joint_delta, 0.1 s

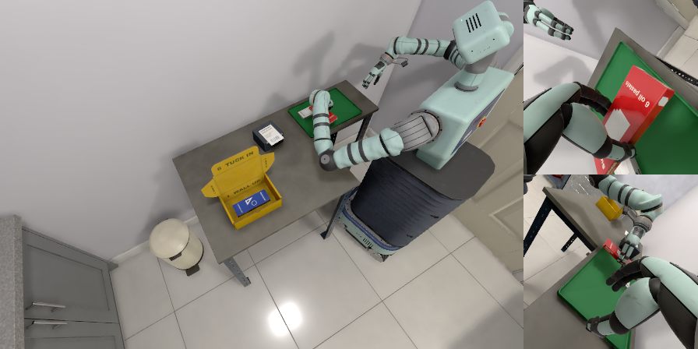R joints 48 61 -37 117 112 -70 -7, 428 -122 942, 2 14 -99, 17 98 14, 52, tips 12 7 104, 18 71 106, 4 71 105. L joints 39 40 -23 104 98 -90 -31, 501 142 882, 32 -1 -95, 5 100 1, 53, tips 13 -6 105, 17 -72 105, 3 -72 106. Torso joints 236. Base. Camera -77 962 1852, 44 -29 -85, -65 -76 -7

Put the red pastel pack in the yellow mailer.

R500499499499500500499501t500500500i500500500m500500500 L399578575601512511545485t500489500i500507500m500504499
